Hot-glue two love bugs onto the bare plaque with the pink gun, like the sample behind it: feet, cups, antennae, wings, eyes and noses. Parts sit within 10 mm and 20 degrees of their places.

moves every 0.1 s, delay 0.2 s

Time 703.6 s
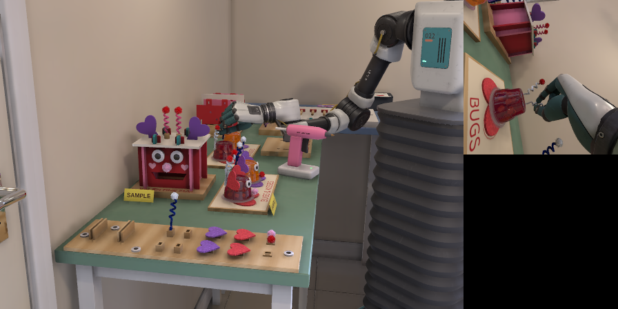C516 R491586626418553522447446434000t515536624i516555625m507544566r490541559l479540553e606582679

Rt501503499i501497499
Ri501496499
Rt501505499i501494499
Rm500500499r500500499l501500499
hold
Rt501503499i501495498
Ri500496498r499500500
Ri500497499m500500501r499500501l500500501
hold
Rr500500501
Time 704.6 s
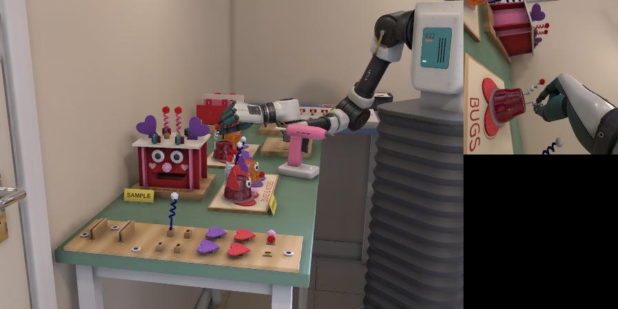C516 R491586626418553522447446434000t515536624i516556625m507544567r490541559l479540554e606582679

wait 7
Rt500502500m500500501r500500501l500500501
hold
hold
Rm500500501
Rt500501499i500498499r500500501l501500501
Rm500500502
Ri500499500r500499502
Rt501503499i501496499l500499501
Rt501504499r500500499l500499500
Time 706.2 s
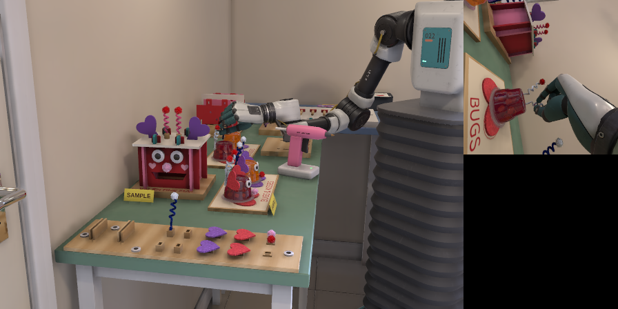C516 R491586626418553522447446434000t515536624i516556625m507544570r490541562l479540556e606582679

Rm500500499l500500499
Rm500500498
Rt500504499
hold
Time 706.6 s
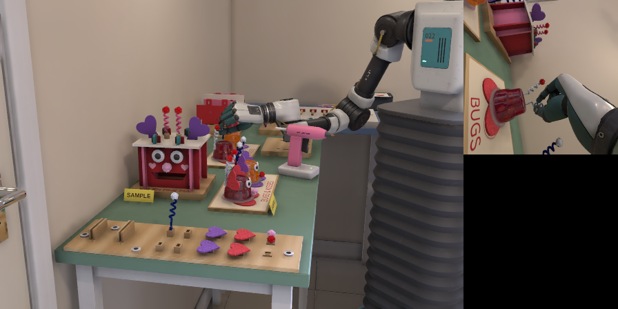C516 R491586626418553522447446435000t515535624i516556625m507544570r490541561l478540556e606582679

Rr500500499
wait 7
Ri500497499
Rt500503499r500500501
Ri500498500m500500501
Rt500502500l501500501
Ri500498499m500500502r500500501
Rr500500502
Ri500499499m500500502l500500501
Rt500501500m500500501
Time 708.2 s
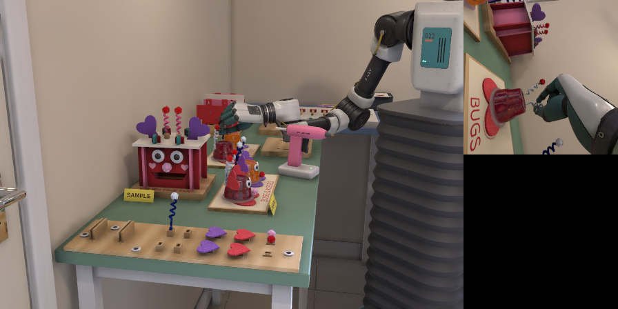C516 R491586626418553522447446434000t515535625i516556625m507544570r490541562l479540556e606582679

Ri500499500m500500499r500500499
Rt500499500i500501500l500500499
Rt500497500i500503500m500500499
Rt500494500i499505500
Rt500493500i499507500m500500502r500500502l500500501
Rt500497500l500500502
Rm499500502r500500502l501499502
